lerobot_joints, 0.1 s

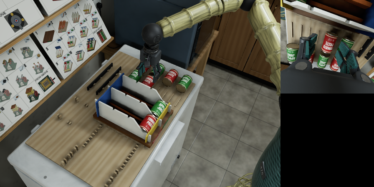R joints 138 66 42 111 -74 -81 -31, 653 -431 981, 0 0 -100, 92 -39 -1, 67. Torso joints 576. Camera 600 485 1884, 6 -66 -75, -99 -14 4
{"j1.pos": 137.6, "j2.pos": 65.5, "j3.pos": 41.9, "j4.pos": 111.2, "j5.pos": -74.2, "j6.pos": -80.8, "j7.pos": -30.9, "grip.pos": 60, "t1.pos": 576.4}

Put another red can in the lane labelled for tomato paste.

{"j1.pos": 136.5, "j2.pos": 66.4, "j3.pos": 41.0, "j4.pos": 110.3, "j5.pos": -75.9, "j6.pos": -79.7, "j7.pos": -32.2, "grip.pos": 60, "t1.pos": 576.6}
